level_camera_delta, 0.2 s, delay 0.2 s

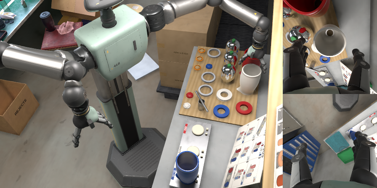R -311 932 602, -1 100 1, 78 0 62, 126, tips 0 -75 145, 23 74 147, 0 74 147, -23 74 147. L 509 1276 1220, 0 100 0, 72 0 -70, 126, tips 0 74 145, 23 -72 147, 0 -72 146, -23 -72 147. Base. Camera 2300, -10 76 64, 99 12 0

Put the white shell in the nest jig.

L499522503t500500500i500501500m500499500r500501500 B500500500
